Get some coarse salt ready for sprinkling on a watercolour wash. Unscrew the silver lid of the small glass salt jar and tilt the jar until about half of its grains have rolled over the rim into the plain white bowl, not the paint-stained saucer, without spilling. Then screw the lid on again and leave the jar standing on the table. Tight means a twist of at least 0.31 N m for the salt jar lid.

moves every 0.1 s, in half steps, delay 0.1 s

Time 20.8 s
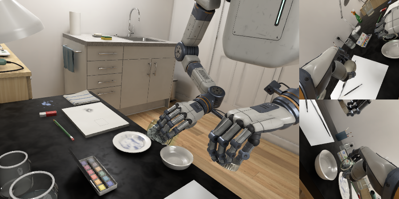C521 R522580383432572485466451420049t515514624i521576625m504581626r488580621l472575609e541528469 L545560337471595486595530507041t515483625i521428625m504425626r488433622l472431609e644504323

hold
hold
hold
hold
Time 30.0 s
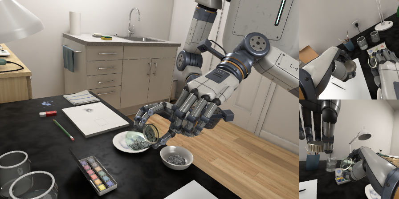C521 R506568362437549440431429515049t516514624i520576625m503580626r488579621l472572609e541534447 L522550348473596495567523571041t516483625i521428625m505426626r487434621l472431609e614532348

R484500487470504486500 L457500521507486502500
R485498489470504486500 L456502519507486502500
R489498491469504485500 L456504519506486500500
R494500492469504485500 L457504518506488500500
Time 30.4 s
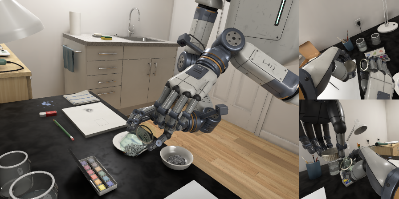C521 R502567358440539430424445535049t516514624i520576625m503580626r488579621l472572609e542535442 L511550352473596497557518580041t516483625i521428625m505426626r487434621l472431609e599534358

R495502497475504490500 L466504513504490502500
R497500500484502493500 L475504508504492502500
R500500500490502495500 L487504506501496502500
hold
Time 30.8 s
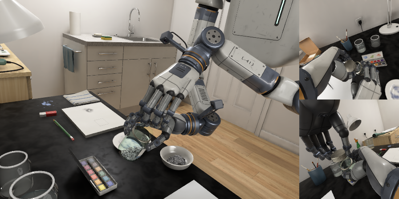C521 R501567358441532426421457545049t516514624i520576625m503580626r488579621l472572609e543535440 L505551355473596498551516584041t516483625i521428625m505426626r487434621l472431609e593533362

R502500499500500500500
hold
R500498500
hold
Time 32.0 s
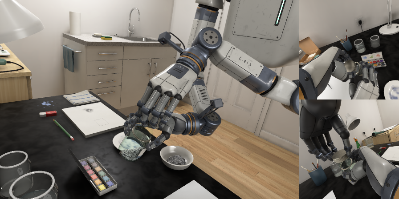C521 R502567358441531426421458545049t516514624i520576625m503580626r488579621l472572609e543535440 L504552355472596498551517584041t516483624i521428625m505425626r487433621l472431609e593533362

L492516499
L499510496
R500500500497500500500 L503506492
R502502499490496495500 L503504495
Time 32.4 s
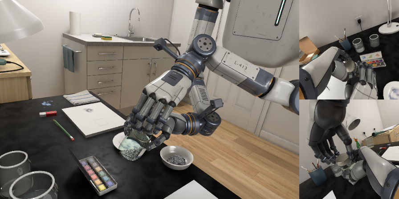C521 R502567358441531426421458545049t516514624i520576625m503580626r488579621l472572609e543535440 L502555355472596498551517584041t516483624i521428625m505425626r487433621l472431609e593533361

R502504496481494490500 L500504497
R500504497476492487500e487498503 L499504498
R502502496476492487500 L499506498
L496508501
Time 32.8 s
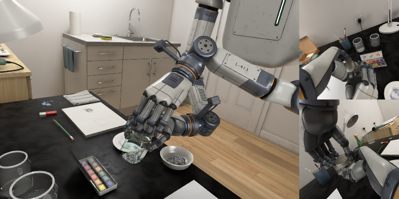C521 R502567356445525420417468547049t516514624i520576625m503580626r488579621l472572609e542535441 L502556354472596498551517584041t516483624i521428625m505426626r487433621l472431609e593533361

R500500500495498497500 L497512503
L497508503
R500500500500500500500
hold
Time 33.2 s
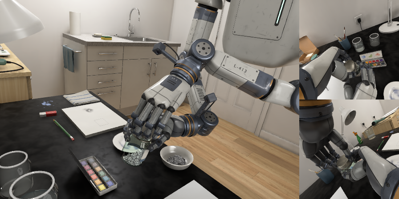C521 R502568356448522418415475547049t516514624i520576625m503580626r488579621l472572609e541535441 L502558355472596498551517584041t516483624i521428625m505426626r487433621l472431609e593533361

hold
hold
hold
hold
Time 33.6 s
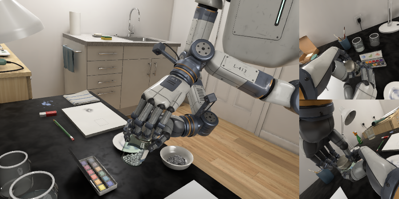C521 R502568356448522418415475547049t516514624i520576625m503580626r488579621l472572609e541535441 L502558355472596498551517584041t516483624i521428625m505425626r487433621l472431609e593533361

hold
hold
hold
hold
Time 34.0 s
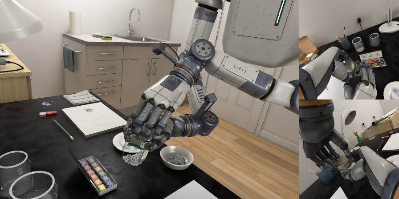C521 R502568356448522418415475547049t516514624i520576625m503580626r488579621l472572609e541535441 L502558355472596498551517584041t516483624i521428625m505425626r487433621l472431609e593533361

hold
hold
R500498500503492500500 L500502503494522500500
R498498501506484500500t504543486i500477494r500495500l500499500 L500502503486550499500
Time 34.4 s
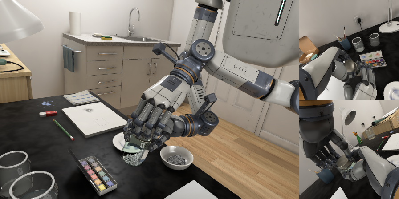C521 R502568356448522418415475547049t516514624i520576625m503580626r488579621l472572609e541535441 L502558355472596498551517584041t516483624i521428625m505425626r487433621l472431609e593533361

R498498501507476502500 L501502504479572500500e539490417
R498498501508470501500 L503502503474586501500
R497496503508468501500 L503502503474594501500t500461487r501503500
R497496503510468502500 L503502503473596499500
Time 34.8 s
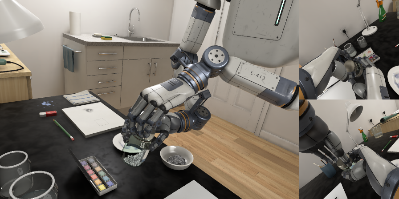C521 R502568356465527410408472528049t517515624i521576625m503580626r487578622l472571609e533532450 L502558355471596497587527540041t516483624i521428625m505426626r487434621l472431609e602529340

R498498501511468501500 L503502503473596499500
R498498501510470499500 L504504502474594501500e479406389
R500498500507474499500 L502502499479580503500
R499498498506478500500 L502500496483568501500
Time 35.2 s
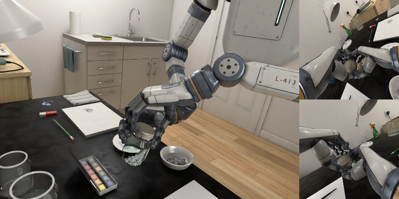C521 R502568356483533407405471507049t517515624i521576625m503580626r487579622l472571609e526529456 L503559356471596498593528477041t515483624i521428625m505426626r488433622l472431609e600516322

R500498500506480500500 L502500499483562501500
R500498500506482500500 L500498497486554502500e448412463
R502498499504484499500 L499500496487546500500e458438481
R502498499504484499500 L498500494486542502500r501505499
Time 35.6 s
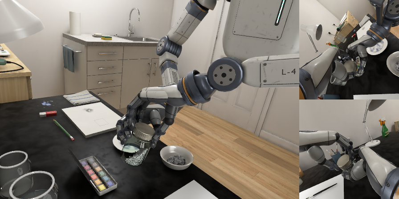C521 R502568356497537407405470492049t517515624i521576625m503580626r487579622l472571609e521525459 L504559356470595499573522435041t515483624i521428625m505425626r488433622l472431609e591497310

R500498500504484499500 L497500497486542502500e482500507
R500498500506482500500t502542487m501484496r501494499 L497500497484552500500e490530519
R498500501507476499500 L499502498480572501500
R498500501510472499500 L500502497476586502500
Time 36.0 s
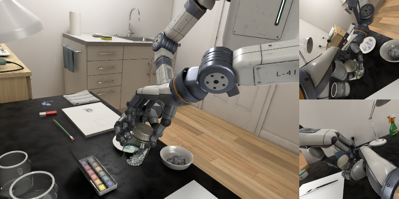C521 R502567355508540409407471479049t517515624i521576626m503580626r487579622l472571609e516522460 L504559356470595499547514413041t516483624i521428625m505425626r488433622l472431609e586495311

R498498501510470499500 L497500497474592501500
R497498500508468501500 L497498497473596499500
R499498498510468499500 L497500497472596501500
R499500498510470499500 L495498497473592502500
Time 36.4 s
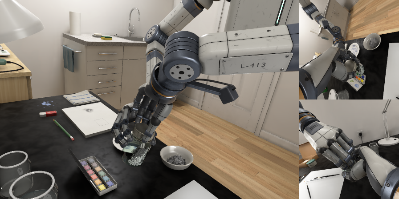C521 R502567355527546415414473457049t517515624i521576625m503580626r487578622l472571609e508516461 L504559355470595501483496402041t516483624i521428625m505425626r488433622l472431609e573495318

R499498498508474501500 L495498497477582501500
R497500500507478499500 L494498500480568501500
R499500498506482500500 L496498501483554501500e460478534
R499500498506486500500 L497498500486544499500t498462487i500522493m500514495r500502499
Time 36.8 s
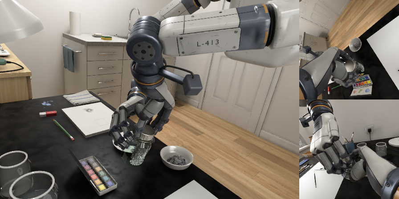C521 R502567355543551426424476439049t518515624i521576625m503580626r488578621l472571609e500509458 L504559354471596503431481430041t517482624i521427625m505425626r488434622l472431609e561491328

R499500498504488499500 L497498500489538499500
R497500500503488500500 L497498500490534501500t493462487i500523493r500499500
R500498500503488500500t499542487 L499498498490532501500r501501500e491504518
R500498500504490499500 L500498500490530501500t491463488
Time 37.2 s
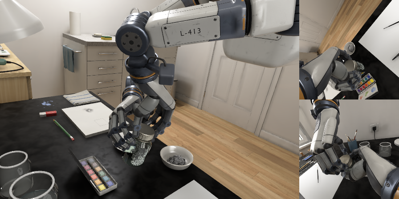C521 R502568355550553431430477433049t519514625i521576625m503580626r488577621l472571609e497506455 L504559354472596503415477453040t522482624i522428625m503426625r488435621l472431609e555489333

R500500500504490499500t497543487m502485497 L500500500491528502500
R498500501503490500500 L499498498493524501500t489463488
R500500500
R500500500503496500500 Lt487463487
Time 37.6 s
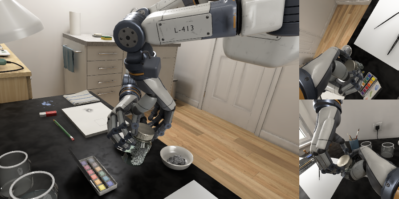C521 R502567355553554434434478428049t519514625i521575625m503579625r488576621l472571609e494504453 L504559354472596503408474471039t522481624i521428625m502426625r488434622l472431609e554489336

hold
Rt496543486m501486497 Lt486463487m503514496
L500498500498506501500
hold
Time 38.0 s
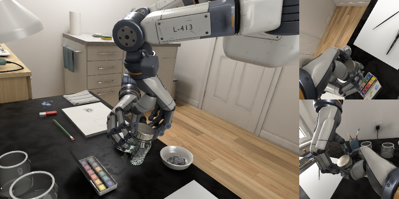C521 R502567355553554435433479428049t519514625i521575625m504579625r488576621l472571609e494504453 L503559354472596503408474471039t522481625i521428625m502426625r488434622l472431609e554489336

hold
L501498502t488468490i499518495m501513496r501503499
Lt494487498i500507499m500505499r501501500
Rt495543486i499478495 Lt500501500i500499500m499499500r500499500l500499500
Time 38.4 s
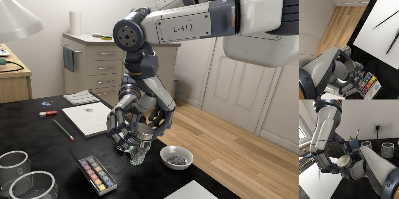C521 R502567355553554435434479428049t519514625i521575625m503579625r488577621l472571609e494503453 L504559354472596503408474472039t521481625i521429625m504426626r487434622l472431609e554489336

L501496502t500502500i500497500m500497500r500497500l500497500
L500496500t499504500i500495500m500495500r500495500l500495500
Lt496514499i500486500m500487499r500482499l500482500
Rt503543486m501484496r501494499 Lt495520499i500477500m501482500r501473499l499478499
